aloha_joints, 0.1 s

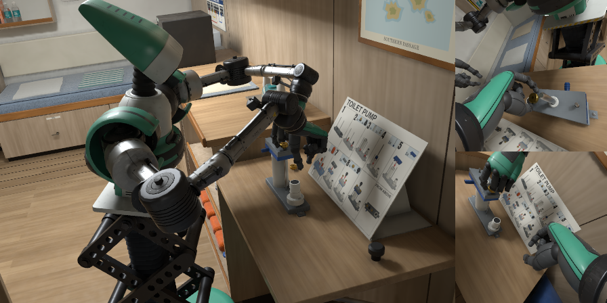R joints 95 60 -69 113 94 -71 3, 490 -142 1043, 0 -1 -100, 65 76 -1, 10, tips 15 29 124, 15 65 125, 7 43 74, -10 40 66, -22 39 59. L joints 101 43 -86 93 128 -86 -74, 442 93 991, -2 0 -100, 58 82 -1, 6, tips 0 -33 124, 31 -63 125, 7 -45 70, -10 -42 62, -21 -41 56. Torso joints 221. Base. Camera 434 -1132 1550, -13 90 -42, 99 9 -10
[1.767, 0.759, -1.496, 1.629, 2.242, -1.508, -1.295, 0.06, 0.000, -0.033, 0.124, 0.031, -0.063, 0.125, 0.007, -0.045, 0.070, -0.010, -0.042, 0.062, -0.021, -0.041, 0.056, 1.665, 1.055, -1.206, 1.969, 1.633, -1.233, 0.055, 0.11, 0.015, 0.029, 0.124, 0.015, 0.065, 0.125, 0.007, 0.043, 0.074, -0.010, 0.040, 0.066, -0.022, 0.039, 0.059, 0.221, 0.000, 0.000, 0.000]

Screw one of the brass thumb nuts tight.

[1.767, 0.759, -1.496, 1.629, 2.243, -1.509, -1.296, 0.17, 0.015, -0.026, 0.124, 0.017, -0.070, 0.125, 0.007, -0.045, 0.069, -0.010, -0.042, 0.062, -0.022, -0.041, 0.056, 1.665, 1.055, -1.206, 1.968, 1.633, -1.233, 0.055, 0.10, 0.015, 0.029, 0.124, 0.015, 0.065, 0.125, 0.006, 0.044, 0.074, -0.010, 0.040, 0.066, -0.022, 0.039, 0.059, 0.221, 0.000, 0.000, 0.000]
